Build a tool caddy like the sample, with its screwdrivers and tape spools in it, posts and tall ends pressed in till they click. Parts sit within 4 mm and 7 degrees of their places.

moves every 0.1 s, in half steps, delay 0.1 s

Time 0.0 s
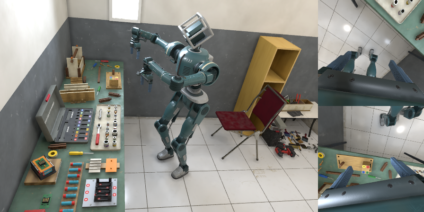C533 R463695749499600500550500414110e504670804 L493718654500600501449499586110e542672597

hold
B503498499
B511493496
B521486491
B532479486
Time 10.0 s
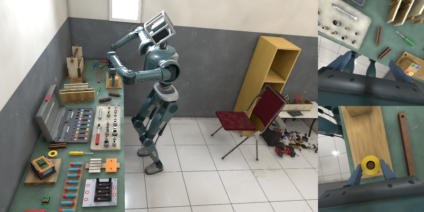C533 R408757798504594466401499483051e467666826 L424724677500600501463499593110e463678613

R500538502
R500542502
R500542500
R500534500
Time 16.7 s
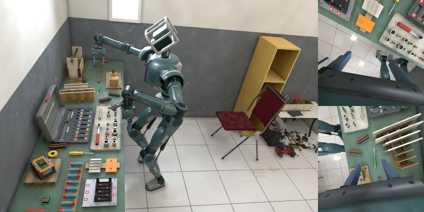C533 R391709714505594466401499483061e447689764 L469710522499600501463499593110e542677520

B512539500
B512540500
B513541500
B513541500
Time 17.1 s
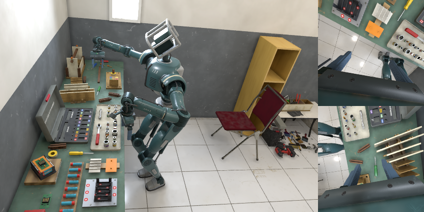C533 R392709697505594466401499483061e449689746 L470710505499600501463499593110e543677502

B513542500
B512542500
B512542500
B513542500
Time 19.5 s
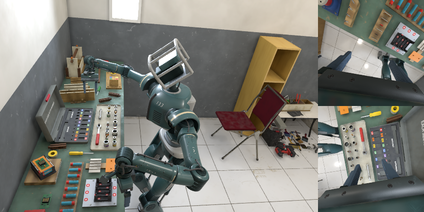C533 R400709600505594466401499483061e456689651 L478710408499600501463499593110e550677407

B505519499
B505517499
B505514500
B504512501
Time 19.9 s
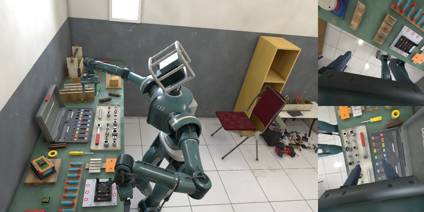C533 R400709592505594466401499484061e457689644 L478710400499600501463499593110e551677399

B503510500
B503509500
B502507500
hold
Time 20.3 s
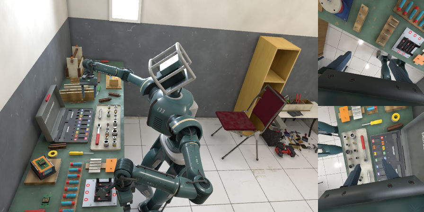C533 R401709588505594466401499484061e457689640 L479710396499600501463499593110e551677395

B500501500
hold
hold
hold
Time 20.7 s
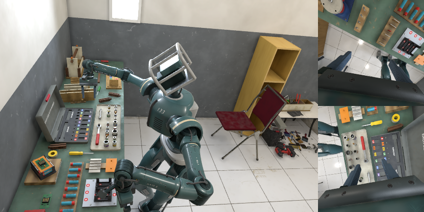C533 R401709588505594466401499484061e457689639 L479710395499600501463499593110e551677395

hold
hold
R494496489498504500500
R483494475494510501500
R467506451490518502500
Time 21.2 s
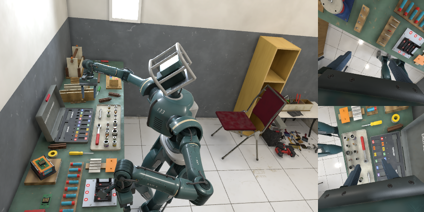C533 R400708586504593465401499485061e456690638 L479710395499600501463499593110e551677395

R455522429486526502500
R448536416486526501500
R446544414488524500500
R444550415488522502500
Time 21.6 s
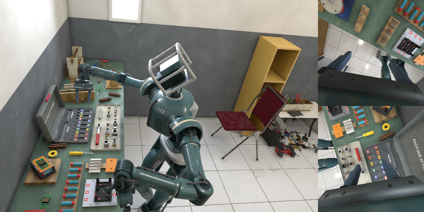C533 R390713571497590456400498502061e449697630 L479710395499600501463499593110e551677395

R446554416489520504500
R447558420489518504500
R449560422490518502500
R450564424490518502500
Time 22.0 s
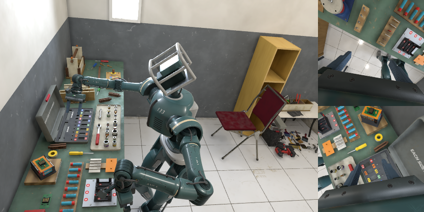C533 R379725554489586450401497517061e443704619 L479710395499600501463499593110e551677395

R452568425490518502500
R455572429490520502500
R456576435491520504500
R461582442491520504500
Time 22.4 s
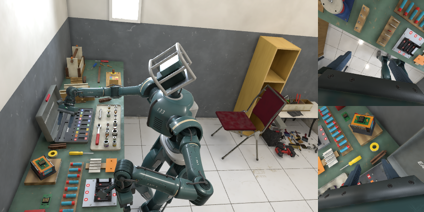C533 R369739539482582446405499530061e440711607 L479710395499600501463499593110e551677395

R467584451490518502500
R478568467492512501500
R489548482
R497526494
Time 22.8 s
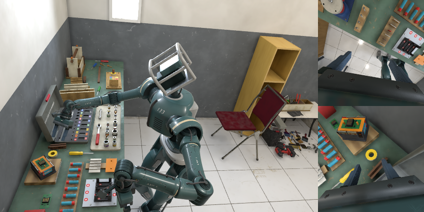C533 R363754529476579443408500540061e441716599 L479710395499600501463499593110e551677395

hold
hold
hold
R497510494
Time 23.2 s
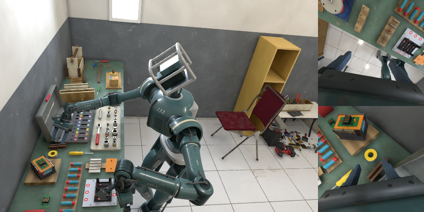C533 R363756529475578443408500540061e441717599 L479710395499600501463499593110e551677395

R496520487
R494528479
R490532477
R490534475
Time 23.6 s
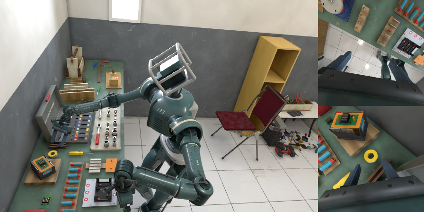C533 R361762525475579443408500540061e440718594 L479710395499600501463499593110e551677395

R490536475
R489536473
R490534475
R490528477
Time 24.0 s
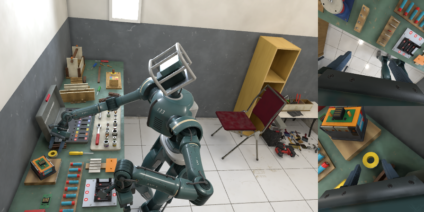C533 R359769520475578443408500540061e439718585 L479710395499600501463499593110e551677395

R493524483
R496514491
hold
hold
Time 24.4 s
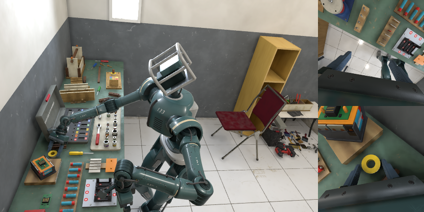C533 R358772518475578443408500540061e439718581 L479710395499600501463499593110e551677395

R500500500500500500485
hold
hold
hold
hold
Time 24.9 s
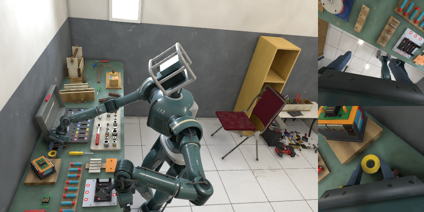C533 R358772518475578443408500540048e439718581 L479710395499600501463499593110e551677395

hold
R500500500500500500509
hold
hold
hold
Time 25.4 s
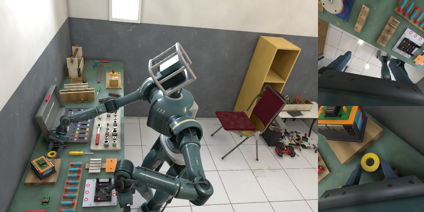C533 R358772518475579443408500540057e439718581 L479710395499600501463499593110e551677395

R497500496
R494500489
R496498487500500502489
R499500492
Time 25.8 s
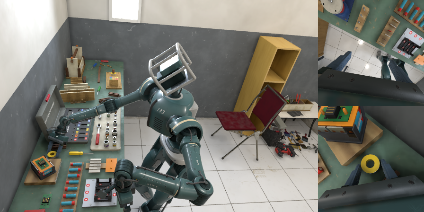C533 R357772516475578443408500540054e438717579 L479710395499600501463499593110e551677395

hold
hold
hold
hold
R500500500500500500495
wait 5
R500482500
R498462500
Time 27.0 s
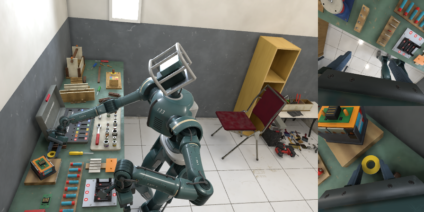C533 R357772516475578443408499540047e438717580 L479710395499600501463499593110e551677395

R498440500
R500426500
R500420500
R500420500e490482514
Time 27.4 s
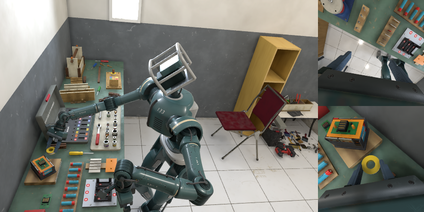C533 R357759516474578443408499540047e436713585 L479710395499600501463499593110e551677395

R500420500
R500418500
R500418500
R500420498
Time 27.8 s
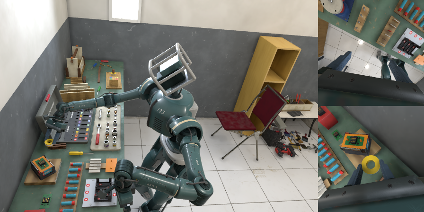C533 R357742516474578443408499540047e434708587 L479710395499600501463499593110e551677395

R500420498
R500418500
R500410500
R500400500
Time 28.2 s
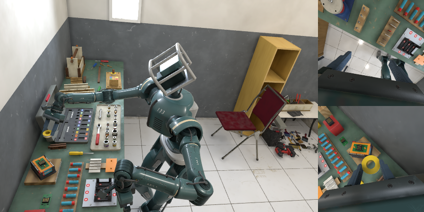C533 R358725516475578443408499540047e431701587 L479710395499600501463499593110e551677395

R500392500
R500394500
R500414500
R500442500
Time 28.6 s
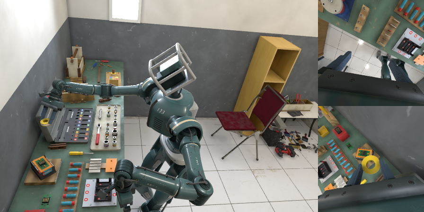C533 R358703516475578443408499540047e428690585 L479710395499600501463499593110e551677395

R500472498
hold
hold
hold
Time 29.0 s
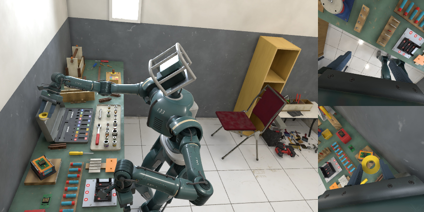C533 R358697516475578443408499540047e428687584 L479710395499600501463499593110e551677395

B498498499
B492495496
B488493494
R503498504 B491494495
B497496497
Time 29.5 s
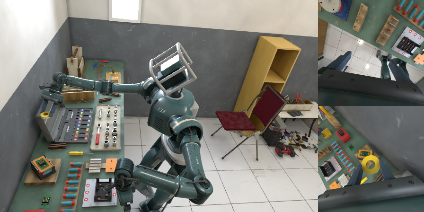C533 R360697521474578443409499541047e431687589 L480710399499600501464499593110e552677398

B499494496
B499489493
B497483490
B496478487
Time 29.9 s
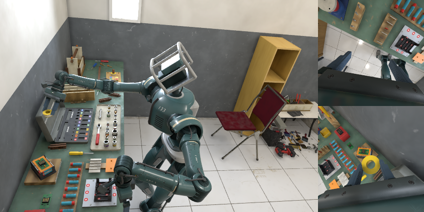C533 R359697527473578444409499542047e431687595 L477710403499600501466499594110e549677402

B495474484
B495470482
B494467480
B494465478
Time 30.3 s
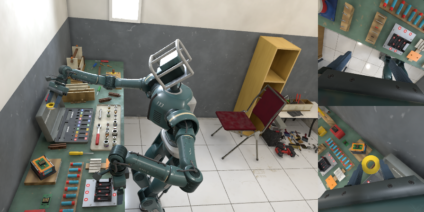C533 R357697547471578445411499546047e432687612 L469710418499600501470499595110e540677414

B493463477
B493462477
B493462477
B493463477
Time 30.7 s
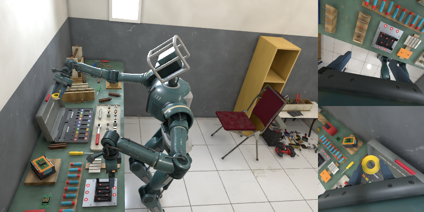C533 R356697575467578447415499552047e435687635 L459710439499600501477499597110e529677430

B494464477
B494466479
R500500500 B494469481
B495473483
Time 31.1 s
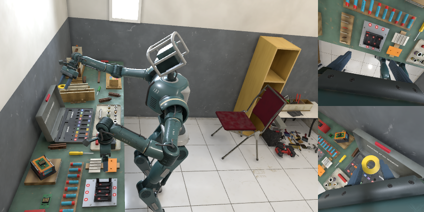C533 R356698602464578449418500558047e439687656 L450710459499600501483499599110e520677446

B496477485
B497481488
B498486492
B499491495
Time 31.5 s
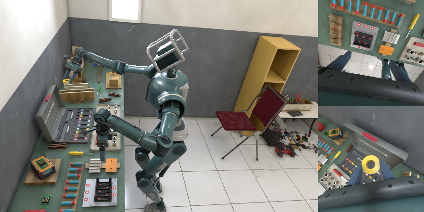C533 R357698618462578451421500561047e442687668 L445710472499600501487499599110e515677455

hold
B500497498
B500493495
B501487492
